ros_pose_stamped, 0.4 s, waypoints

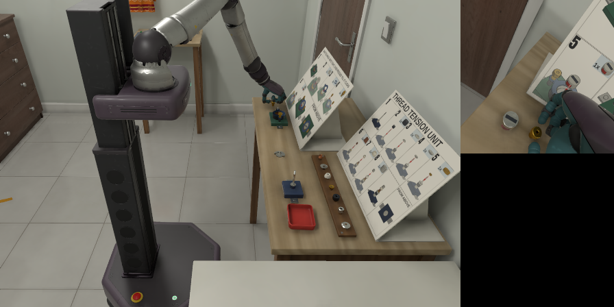R 491 447 829, -2 8 -100, 100 3 -2, 16, tips 17 25 106, 17 68 107, 6 43 74, -10 40 66, -22 39 59. Base. Camera 306 -1030 1563, -1 82 -57, 100 1 1
pose: {position: {x: 0.4911, y: 0.4473, z: 0.8292}, orientation: {x: -0.695, y: -0.717, z: -0.023, w: 0.037}}
gripper: {position: 0.0160}
thumb: {thumb_x: 0.0169, thumb_y: 0.0250, thumb_z: 0.1064}
index: {index_x: 0.0174, index_y: 0.0684, index_z: 0.1075}
middle: {middle_x: 0.0062, middle_y: 0.0435, middle_z: 0.0741}
ring: {ring_x: -0.0096, ring_y: 0.0400, ring_z: 0.0657}
little: {little_x: -0.0216, little_y: 0.0389, little_z: 0.0593}
base: {forward: 0.0000, left: 0.0000, turn_left: 0.000}

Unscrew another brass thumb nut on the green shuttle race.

pose: {position: {x: 0.4914, y: 0.4455, z: 0.8503}, orientation: {x: -0.695, y: -0.717, z: -0.023, w: 0.037}}
gripper: {position: 0.0164}
thumb: {thumb_x: 0.0169, thumb_y: 0.0246, thumb_z: 0.1063}
index: {index_x: 0.0172, index_y: 0.0693, index_z: 0.1072}
middle: {middle_x: 0.0062, middle_y: 0.0432, middle_z: 0.0744}
ring: {ring_x: -0.0096, ring_y: 0.0400, ring_z: 0.0658}
little: {little_x: -0.0209, little_y: 0.0395, little_z: 0.0594}
base: {forward: -0.0002, left: -0.0001, turn_left: 0.000}
